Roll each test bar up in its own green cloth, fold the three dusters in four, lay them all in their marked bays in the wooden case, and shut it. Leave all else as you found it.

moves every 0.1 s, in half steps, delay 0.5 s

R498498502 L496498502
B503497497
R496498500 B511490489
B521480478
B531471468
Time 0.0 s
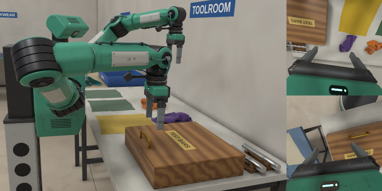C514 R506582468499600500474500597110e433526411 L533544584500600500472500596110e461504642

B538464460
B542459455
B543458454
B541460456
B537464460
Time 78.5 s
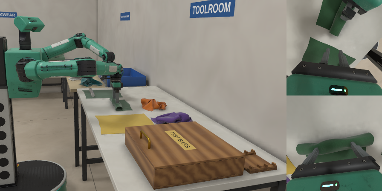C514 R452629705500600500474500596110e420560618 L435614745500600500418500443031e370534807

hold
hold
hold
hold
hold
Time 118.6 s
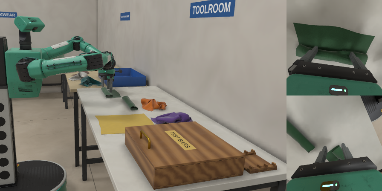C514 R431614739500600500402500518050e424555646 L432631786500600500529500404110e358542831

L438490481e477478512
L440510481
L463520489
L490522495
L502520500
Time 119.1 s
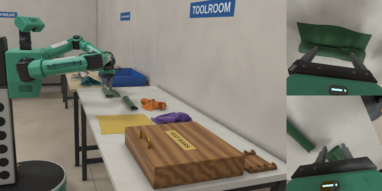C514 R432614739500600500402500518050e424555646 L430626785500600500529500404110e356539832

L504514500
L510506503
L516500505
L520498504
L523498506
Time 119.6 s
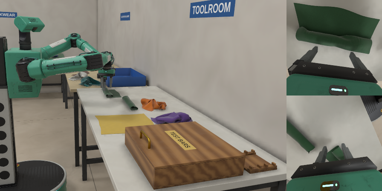C514 R431614739500600500402500518050e424555646 L420628782500600500529500404110e352536835

L521500506
L521500506
L523504506
L523506506
L521506506
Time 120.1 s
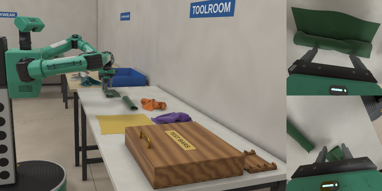C514 R431614739500600500402500517050e424555646 L423630783500600500529500404110e354539834

L521506506
L521508506
L521508506
L521508506
L521508506
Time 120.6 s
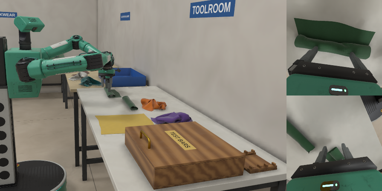C514 R431614739500600500402500518050e424555646 L430629785500600501529501404110e356540832

L521508506
L519510506
L519510506
L519510506
L510510503
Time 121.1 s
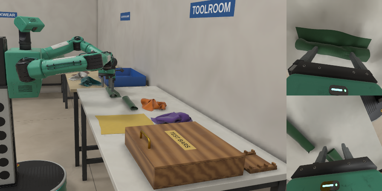C514 R431614739500600500402500518050e424555646 L436629786499600501529501404110e359542829

L502506500
hold
hold
L498488498
L496476498
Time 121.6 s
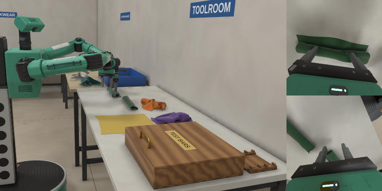C514 R431614739500600500402500518050e424555646 L442630788499600501529501404110e362545827

L479466494
L457468486e479470512
L444486483
L446510483
L467522489
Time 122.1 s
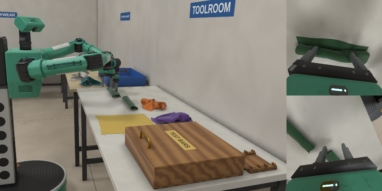C514 R431614739500600500402500517050e424555646 L442630788499600500529501404110e362545827

L492522497
L502518500
L504514500
L510506503
L519502506
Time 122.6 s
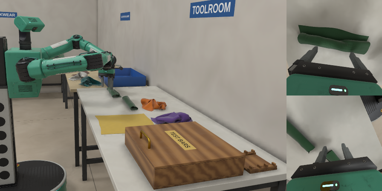C514 R431614739500600500402500517050e424555646 L432626785500600500529500404110e357539831

L523500506
L523500506
L523502508
L525504508
L525506506
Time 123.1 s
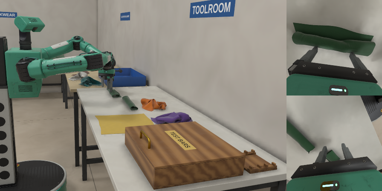C514 R431614739500600500402500517050e424555646 L433630785500600500529500404110e358542831

L523508506
L521508506
L521506506
L523508506
L523508508
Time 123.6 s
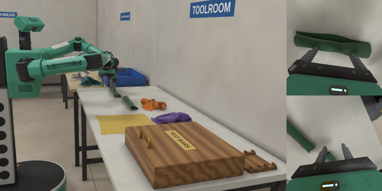C514 R431614739500600500402500518050e424555646 L439629787500600500529501404110e361543828

L523508508
L523508506
L523510506
L521508506
L512500505
